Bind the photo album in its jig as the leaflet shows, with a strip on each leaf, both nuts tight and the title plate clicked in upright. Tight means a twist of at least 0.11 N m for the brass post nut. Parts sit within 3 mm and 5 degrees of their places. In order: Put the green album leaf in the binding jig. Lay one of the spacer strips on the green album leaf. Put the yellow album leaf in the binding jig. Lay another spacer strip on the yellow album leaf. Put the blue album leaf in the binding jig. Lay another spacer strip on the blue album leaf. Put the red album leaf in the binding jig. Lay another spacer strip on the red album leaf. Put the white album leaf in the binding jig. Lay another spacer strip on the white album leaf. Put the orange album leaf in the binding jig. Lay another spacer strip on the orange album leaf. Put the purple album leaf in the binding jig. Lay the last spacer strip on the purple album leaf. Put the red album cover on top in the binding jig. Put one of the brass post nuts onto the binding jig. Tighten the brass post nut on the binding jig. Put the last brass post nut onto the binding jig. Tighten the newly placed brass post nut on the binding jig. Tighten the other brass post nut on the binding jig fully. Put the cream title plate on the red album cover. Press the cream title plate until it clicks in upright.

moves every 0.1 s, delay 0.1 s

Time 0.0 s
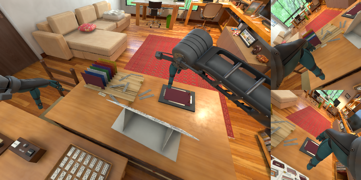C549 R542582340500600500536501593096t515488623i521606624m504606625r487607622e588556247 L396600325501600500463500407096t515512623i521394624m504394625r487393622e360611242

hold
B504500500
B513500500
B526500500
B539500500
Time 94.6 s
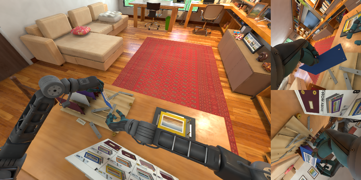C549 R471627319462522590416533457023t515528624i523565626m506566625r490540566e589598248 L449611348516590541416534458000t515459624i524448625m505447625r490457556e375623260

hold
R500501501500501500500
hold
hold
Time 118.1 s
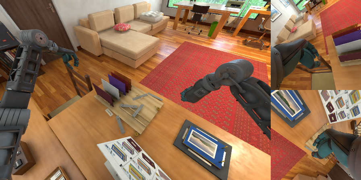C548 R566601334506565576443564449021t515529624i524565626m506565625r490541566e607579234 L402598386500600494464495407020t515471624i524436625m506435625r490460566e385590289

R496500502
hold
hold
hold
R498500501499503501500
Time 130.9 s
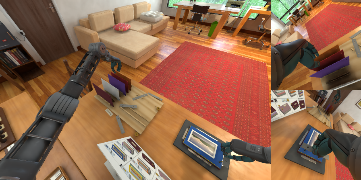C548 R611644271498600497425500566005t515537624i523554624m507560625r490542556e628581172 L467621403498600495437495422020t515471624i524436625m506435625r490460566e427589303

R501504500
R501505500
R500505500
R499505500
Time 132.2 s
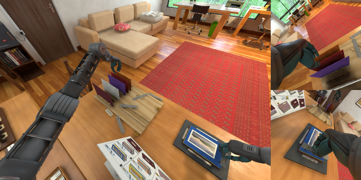C548 R611648271497600496425500566005t515537624i523554624m507561626r490542556e628582173 L467621403498600495437495422020t515471624i524436625m506435625r490460566e427589303

R500514500
R500511500
R500507500
R500504500r500501500
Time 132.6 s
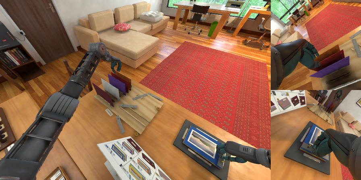C548 R611653271497600496425500566005t515537624i523554624m507561626r490542556e628584174 L467621403498600495437495422020t515471624i524436625m506435625r490460566e427589303

R500502500t501503499i501502501m500497499r500500502e501495501
Rt500496500i501507501m500501499r500499505e501495502
Rt500492501i501510502m500504500r500496508
Rt500491501m500505500r500498507
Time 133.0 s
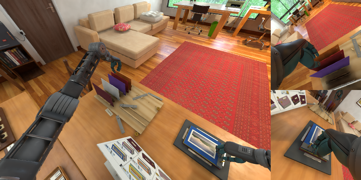C548 R612652273497600496425500567006t515537624i523556625m507561625r490542558e629580176 L468618405498600495437495423020t515471624i524436625m506435625r490460566e428587306

Ri500505500r500499505
Rt500498500m500501500
hold
hold
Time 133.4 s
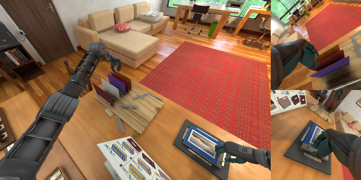C548 R611654271497600496425500566021t515529624i524565625m507565625r490540566e628582174 L467620403498600495437495422020t515471624i524436625m506435625r490460566e427589304

R500499500
R500497500
R500492500
R500487500
R500480500
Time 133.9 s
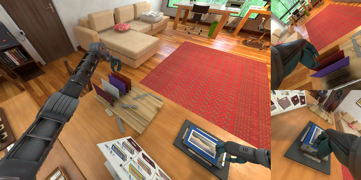C548 R611652271497600496425500566021t515529624i524565625m507565625r490540566e628582174 L467620403498600495437495422020t515471624i524436625m506435625r490460566e427589304

R500475500
R500473500
R500474500
R500481500
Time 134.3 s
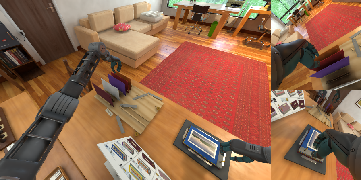C548 R611643271497600496425500566021t515529624i524565625m507565625r490540566e628580172 L467620403498600495437495422020t515471624i524436625m506435625r490460566e427589304

R500488500
R500495500
hold
hold
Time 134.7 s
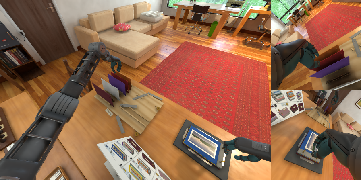C548 R611637271497600496425500566021t515529624i524565625m507565625r490540566e628578172 L467620403498600495437495422020t515471624i524436625m506435625r490460566e427589304

L501503500
L502507499
L503514498500501500500
R500500500 L504519498
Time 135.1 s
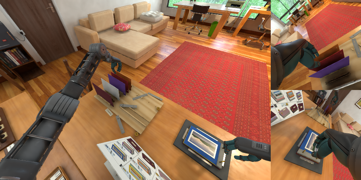C548 R611637271497600496425500566021t515529624i524565625m507565625r490540566e628578172 L467622402498600495437495422020t515471624i524436625m506435625r490460566e427590303

L504521499500501500500
L503520499
L501517499
L500514499t500495500i500504500m500505500
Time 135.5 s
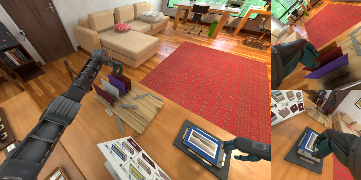C548 R611637271497600496425500566021t515529624i524565625m507565625r490540566e628578172 L469630402498600495436495423020t515471624i524436625m506435625r490460566e427594302

L499510499
L499508499i500504500m500504501
Lt500496500i500505500m500504500
L501501500t500496500m500504500
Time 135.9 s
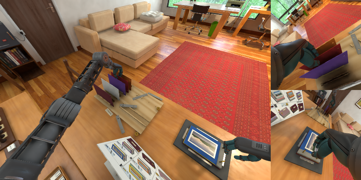C548 R612636273497600496425500567021t515529624i524565625m507565625r490540566e629577173 L470632404498600495436495423010t515466624i524440625m506442625r490460566e428594304

Lt500496500i500505500m500505500
Lt500496500i500505500m500504500
Lt500496500i500505500m500504500
Lt500499500i499501500m500501500
